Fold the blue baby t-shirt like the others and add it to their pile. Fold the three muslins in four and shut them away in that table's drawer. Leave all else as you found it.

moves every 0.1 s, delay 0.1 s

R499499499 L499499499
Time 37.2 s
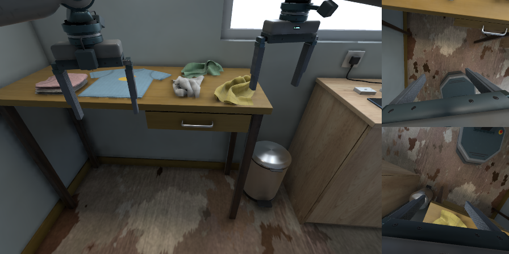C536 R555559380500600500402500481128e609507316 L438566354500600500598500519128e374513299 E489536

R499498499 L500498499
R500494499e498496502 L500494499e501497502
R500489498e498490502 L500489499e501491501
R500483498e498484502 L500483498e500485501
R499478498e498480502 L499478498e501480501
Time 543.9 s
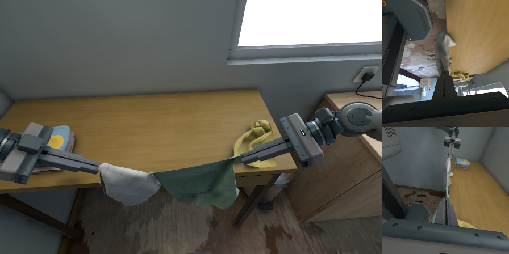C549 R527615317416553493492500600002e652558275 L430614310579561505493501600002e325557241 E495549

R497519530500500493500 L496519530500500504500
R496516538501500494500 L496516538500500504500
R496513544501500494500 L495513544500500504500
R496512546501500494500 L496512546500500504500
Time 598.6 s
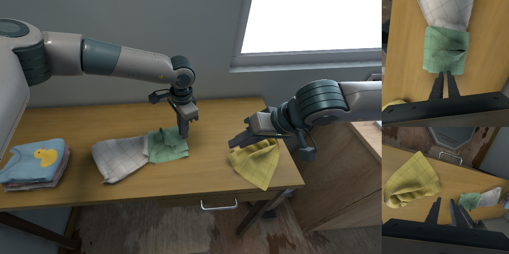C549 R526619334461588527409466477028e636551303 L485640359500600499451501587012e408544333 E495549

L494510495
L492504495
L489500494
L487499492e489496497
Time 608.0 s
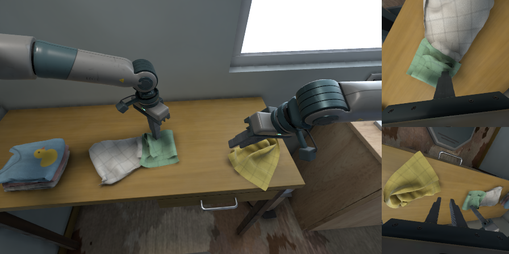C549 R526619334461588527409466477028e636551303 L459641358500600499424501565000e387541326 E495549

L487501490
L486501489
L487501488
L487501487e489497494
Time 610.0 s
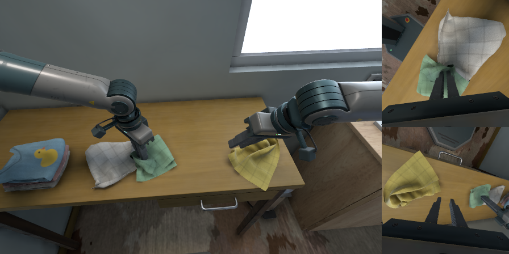C549 R526619334461588527409466477028e636551303 L449642337500600499424501565010e374540318 E495549

L489469491502500497505e480481483
L486466492505500493509e468483473
L485467494507500489500e458489464
L485469495509500487504
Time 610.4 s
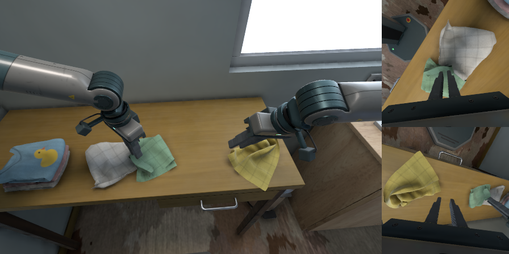C549 R526619334460588527409466477028e636551303 L446633334505600503424502565013e367535313 E495549

L485472496509500485500
L486476497509500485503
L487483498508500487500
L490489498507500489500
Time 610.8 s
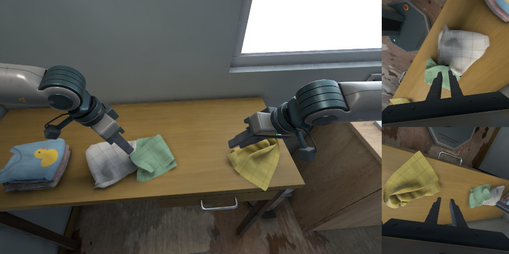C549 R526619334460588527409466477028e636551303 L441623333522597514425508565020e351534298 E495549

L494494498505500493500
hold
hold
hold
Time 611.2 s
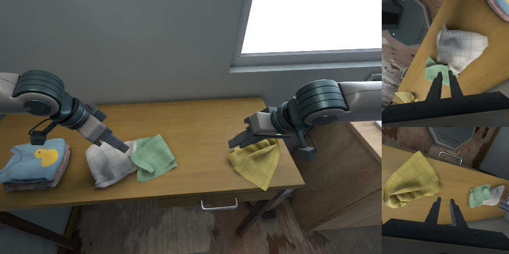C549 R526619334461588527409466477028e636551303 L439621333530594519426510566020e344537288 E495549

L502500496498496501500
L504500492496492502504
L508502487494487503500
L510504484492483505500
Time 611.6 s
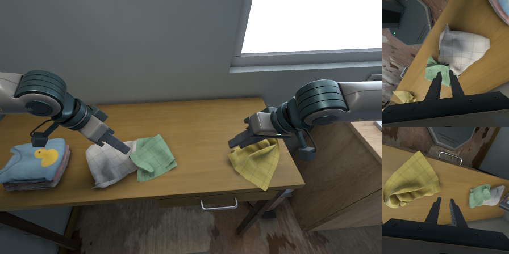C549 R526619334461588527409466477028e636551303 L440622332527595518422511561024e344537289 E495549

L512507482491480505500e524493528
L513509481490479506505e527493531
L513512482490479506500e527496531
L513513482490479506500e529500531
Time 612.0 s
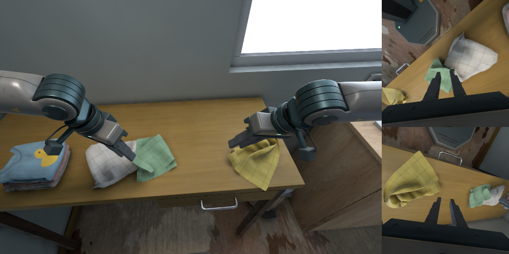C549 R526619334461588527409466477028e636551303 L444624326518598513409512540029e351535297 E495549

L513515483491479506500e529503530
L514517484491479506500e531505530
L514520486493479506500e532508529
L513522487494479507500
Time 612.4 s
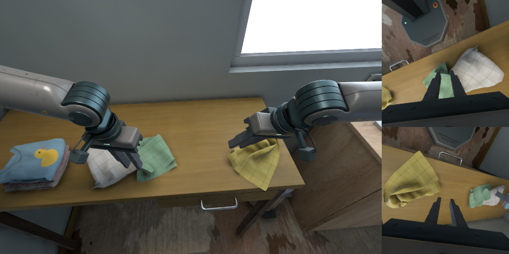C549 R526619334461588527409466478028e636551303 L448630321509599505401508515029e361535308 E495549

L512522489495482506500
L509518491496486505500
L505512494497491503500
hold
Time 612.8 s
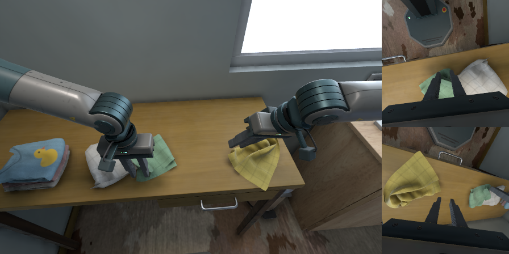C549 R526619334461588527409466477028e636551303 L452637317501600500400501495029e371539316 E495549

hold
hold
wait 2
L500504498
L499509497
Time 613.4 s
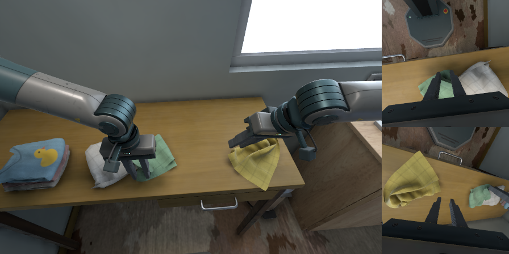C549 R526619334461588527409466477028e636551303 L452638317500600499400500492029e373540318 E495549

L499514497
L499516498
L499516499
L500514499e504508503
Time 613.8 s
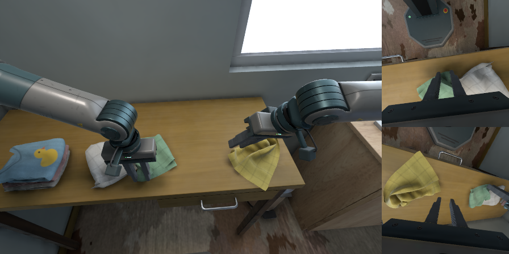C549 R526619334461588527409466477028e636551303 L452642316500600499400500492029e373543318 E495549

L500509500e503505502
hold
hold
hold
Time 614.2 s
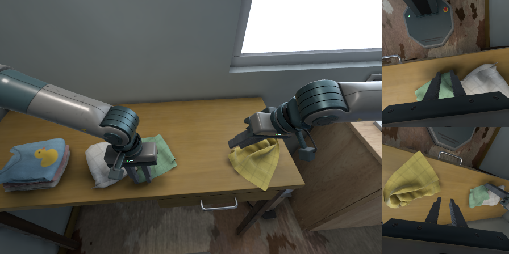C549 R526619334461588527409466477028e636551303 L452645317501600499400500492029e374546319 E495549

hold
L499502499
L499502499500500501496
hold
L500502499500500501492
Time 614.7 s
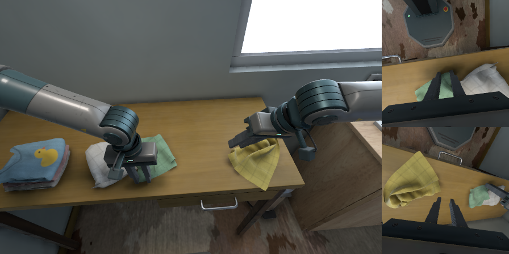C549 R526619334461588527409466477028e636551303 L453645317501600499400501493025e374545319 E495549

L501502499
L501502499500500500497
L501502499
L501502499500500500497
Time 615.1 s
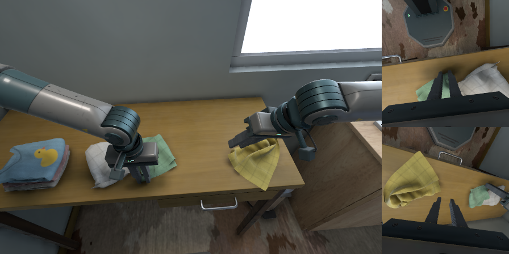C549 R526619334461588527409466477028e636551303 L453645317501600500400501493017e374546319 E495549

L502502499
L501502499499500501497
L502502499
L502502499499500500495
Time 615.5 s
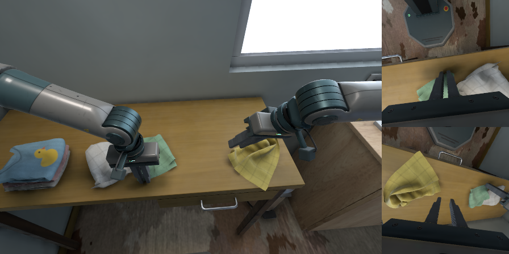C549 R526619334461588527409466477028e636551303 L454645317500600500400500493011e375546320 E495549

L503502499500500500495
L503501499
hold
hold
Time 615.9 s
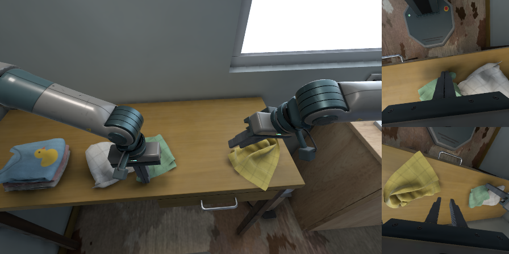C549 R526619334461588527409466477028e636551303 L455645317500600500400500493000e376546320 E495549

hold
hold
hold
L499494498500500500509
L498486497500500500520
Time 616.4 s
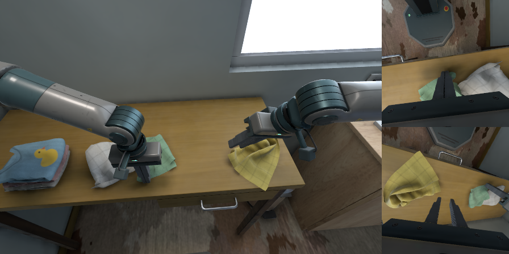C549 R526619334461588527409466477028e636551303 L455645317500600500400500493001e377546321 E495549

L496477495500500497500
L494473493500500495509
L492474491500500493500e473485480
L492478490500499493500
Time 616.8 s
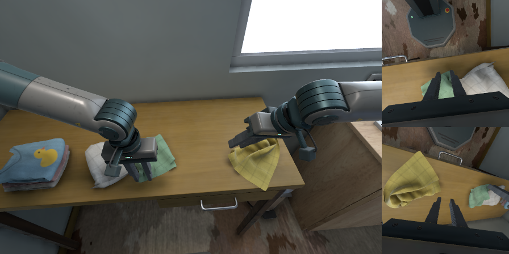C549 R526619334460588527409466477028e636551303 L454638315504600500400504493030e373542318 E495549

L494485493
L497493496500500498500
L499497498
L500499499
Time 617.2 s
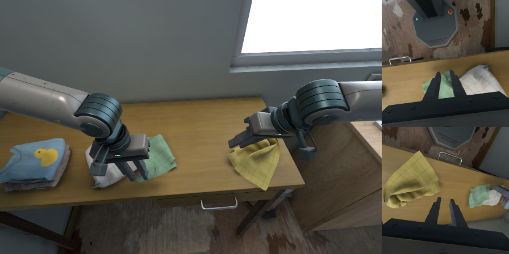C549 R526619334461588527409466477028e636551303 L452634314509600500401509492030e366539313 E495549

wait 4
L499500499
hold
hold
R497499499499502500500 L498499499
R494499499497505500500 L496498499500500499500
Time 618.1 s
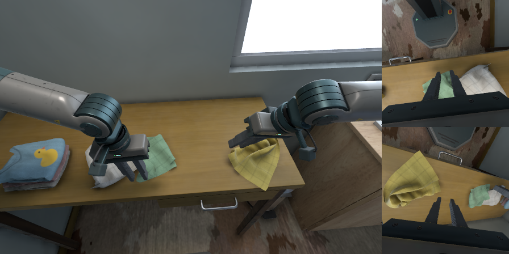C549 R526619334461588527409466477028e636551303 L452634313509600500401509492030e366539313 E495549

R490498499496508500500 L494496500
R488498499495511501503 L493496500500500498500
R486498498495513501500 L493495500
R484498498494515501500 L492495499500500498500
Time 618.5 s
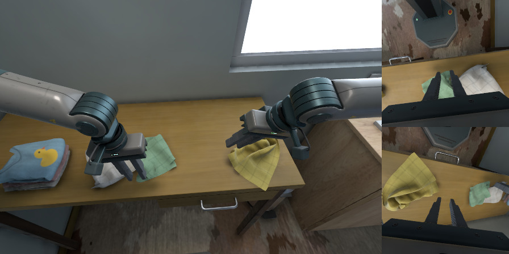C549 R524619334462589527407465486031e633551307 L451633314510600500401510492030e364539311 E495549

R481498498493517500500e473497529 L491494500501500498500
R479497498492519500500e469494531 L489494500501500498500
R477497498491521501500 L488494500500500498500
R477498498491522501500 L488494500500500498500
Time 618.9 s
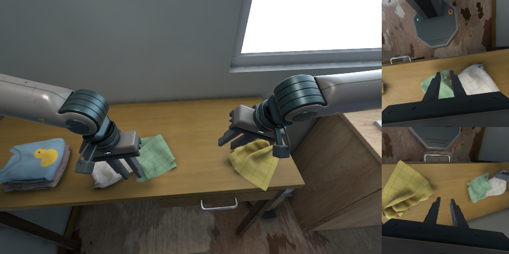C549 R518619334467591526407464507031e624550316 L448631314512599501401512492030e359538307 E495549

R477498498490522501500 L488494500500500497500
R477498498490522501503 L488494500
R476498498490522501500 L487494500500500497500
R476499498490522501500 L488494500
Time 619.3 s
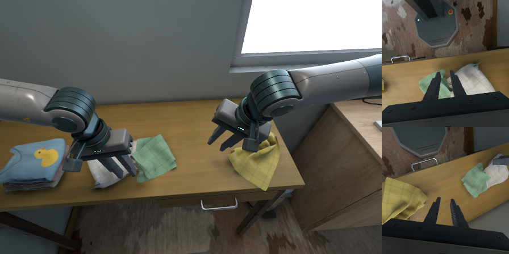C549 R510618333472593523413465536034e613550325 L444630314515599500401515493030e354539301 E495549

R477499497490522501500e467498519 L488494500500500497500
R477499497490523501500 L488494501e486499483
R477498497491523501500 L488495500501500498500e486498483
R476498498491522501500 L488494501501500498500
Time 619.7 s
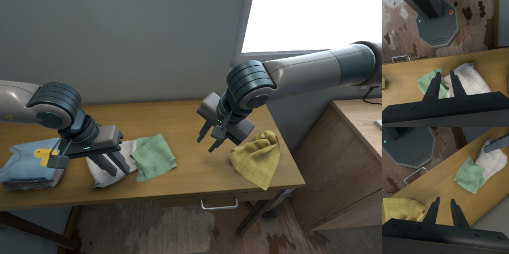C549 R502617333477596518427471561034e601548333 L440627315518598500402518493030e348538294 E495549

R477499497490522501500 L487496500501500497500
R477499497490522501503 L487496500
R477499497491522501500 L488496500500500497500
R477500497492523501500 L488496500500500497500
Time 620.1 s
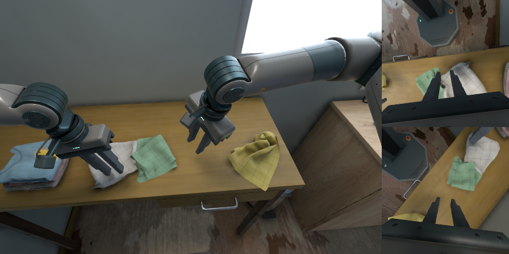C549 R494618332480597513446479581037e591549337 L435627315521598501403521493030e343539288 E495549

R477500497493523500500 L488496501500500497500
R477500497495524499500 L488496501500500497500
R477501497496524499500 L488496500
R477503496497524499503 L488497500500499497500
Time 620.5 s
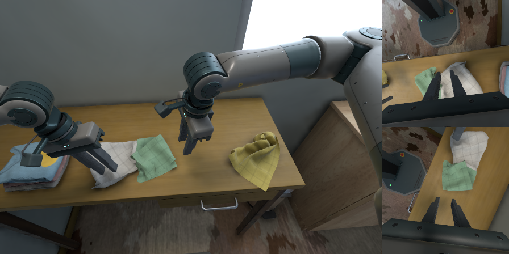C549 R486618332484598509471487595037e580550341 L431626316525597501403525493030e339540281 E495549

R477505496497524498500 L488497500
R477506496497524498500 L488497500501500497500
R477507496496524498500 L488496500501500497500
R477507495496524499500 L488496501501500497500
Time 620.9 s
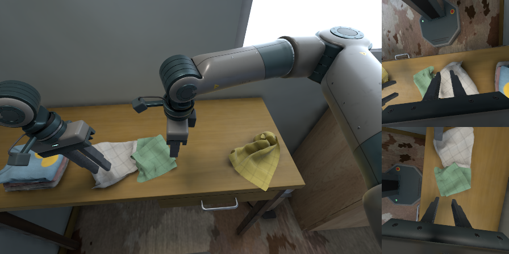C549 R478620331488599509499491600040e568551344 L426625316528596501404528492030e335542274 E495549

R477508495496524499500 L488496500500500497500
R477509495497524498500 L488497500
R478510495497524498500 L487497500500500498500
R477510495497524498503e468507500 L487498500500500497500
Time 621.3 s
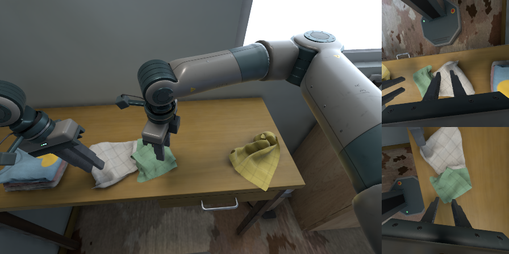C549 R470623329493600506527496596040e557554345 L422624316531595502405531493030e332544268 E495549

R478511495497523499500e470508499 L488498500501500497500
R479511495497522499500e473507499 L489498500501500497500
R481511495497520499500e476509498 L490498500e496504487
R482508496497519499500 L490497501500500498500e496501488
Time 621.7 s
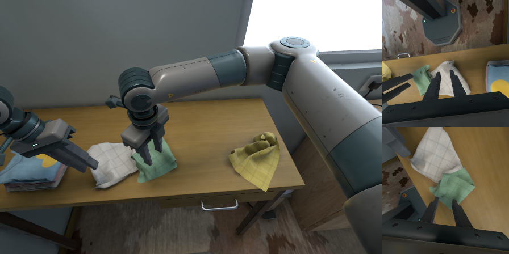C549 R462627328497600504553498585043e546557345 L418624317535594502406535493030e330545262 E495549

R484507495498516499500 L492497500
R487507496498514499500 L493499499500500498500
R489506496499512499500 L494499499
R492505497499510500500 L495499500
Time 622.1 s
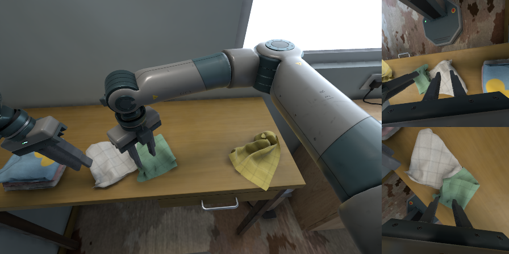C549 R456629327499600501569500572043e539558344 L414622317537593502407537493030e329545258 E495549

R495503498
hold
R500499499500501500500
R501499499
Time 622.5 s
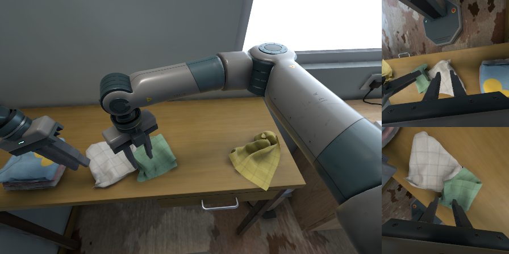C549 R453631326499600500575500566043e537560344 L413622317538593502408538493030e329545256 E495549

hold
hold
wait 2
R503499500 L503499499
hold
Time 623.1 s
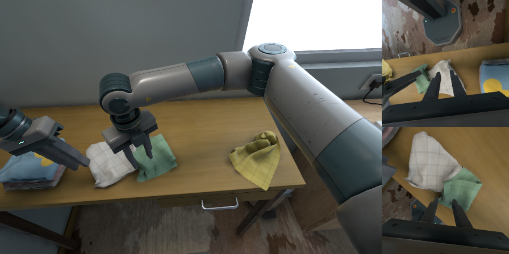C549 R453631326500600500575500566043e537560344 L413622317537593502408538493030e329545256 E495549

R503499500
hold
L501498499
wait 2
R501504499
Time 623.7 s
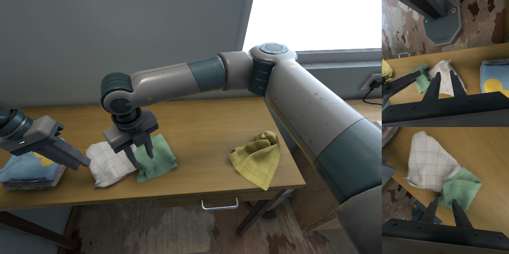C549 R454631327500600500575500566043e537560344 L413622317537593502408538493030e329545257 E495549

R500509499
R500514498
R500516498
R500518498
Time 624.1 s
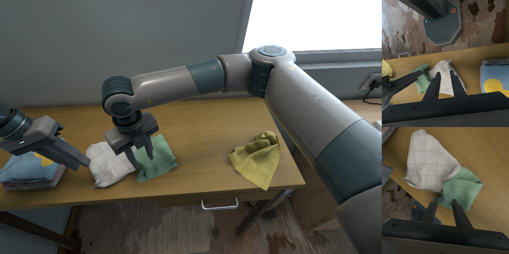C549 R454633327500600500575500566043e537561344 L413622317537593502408538493030e329545257 E495549

R500518498
R500517498
R500514498500500500494
hold
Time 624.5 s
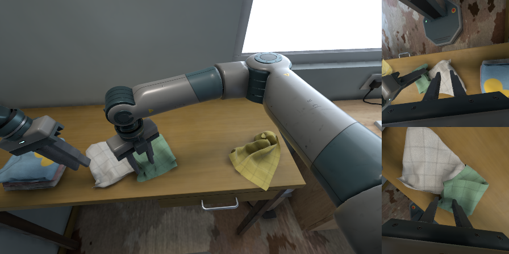C549 R453640326500600500575500566043e537565343 L413622317537593502408538493030e329545257 E495549

R500504499500500500490
R500501498
R499500498500500501490
R499499497
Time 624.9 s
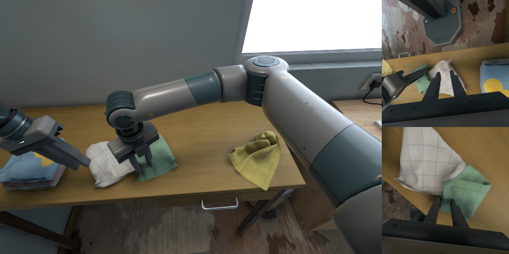C549 R453642326500600500575500566032e536567343 L413622317537593502408538493030e329545257 E495549

R499499497500500500490
R499499497500500500490
R499499497500500500494
R500499498500500500494
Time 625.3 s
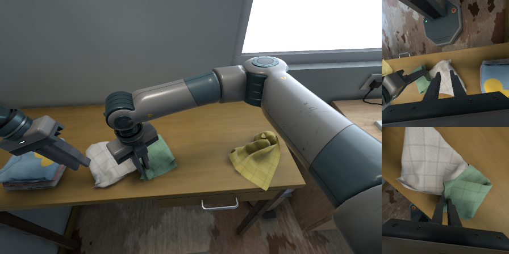C549 R452642325500600500575501566012e535567343 L413622317537593502408538493030e329545257 E495549

R500499498
R500500498
hold
hold
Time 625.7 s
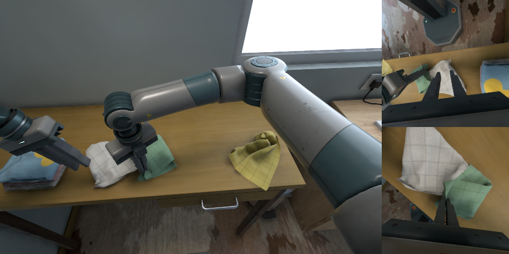C549 R452642325500600500575500566003e535567343 L413622317537593502408538493030e329545257 E495549

hold
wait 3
R502495501
R503490503
R504483506
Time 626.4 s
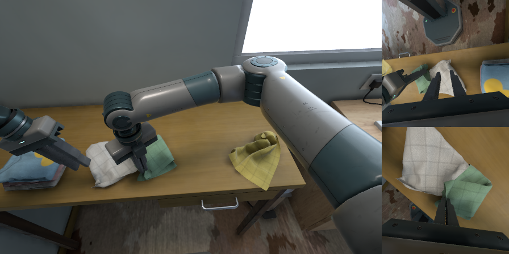C549 R452641325500600500575500566003e535567343 L413622317537593502408538493030e329545257 E495549

R505478508
R507473510
R508471512500499500500
R509471514500498500500
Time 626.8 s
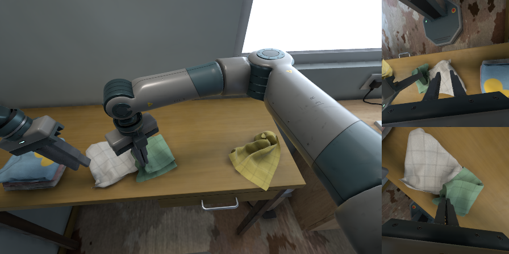C549 R454634328500600500575501566003e537563344 L413622317537593502408538493030e329545257 E495549

R510472516500496500500
R512472517500495500500
R513474518500494500500
R513474520500494500500
